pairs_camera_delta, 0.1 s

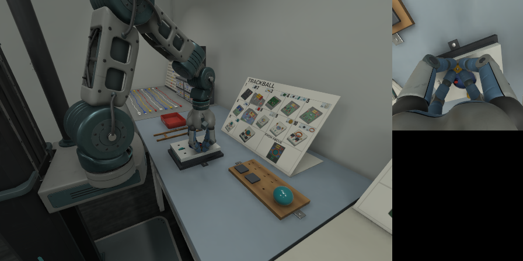R 20 62 685, 2 89 45, -77 -27 58, 14, tips 0 -16 158, 16 0 157, 0 17 157, -17 0 157. Base. Camera 1224, -2 -89 -45

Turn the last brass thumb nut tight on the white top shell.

position x=+0 y=+2 z=+1 rotation rx=+0.6 ry=+22.8 rz=+11.4 grip=-14 thumb thumb_x=+0 thumb_y=+5 thumb_z=-2 index index_x=-7 index_y=+0 index_z=-3 middle middle_x=+0 middle_y=-8 middle_z=-4 ring ring_x=+7 ring_y=+0 ring_z=-3 | base forward=+0 left=+0 turn_left=+0.0
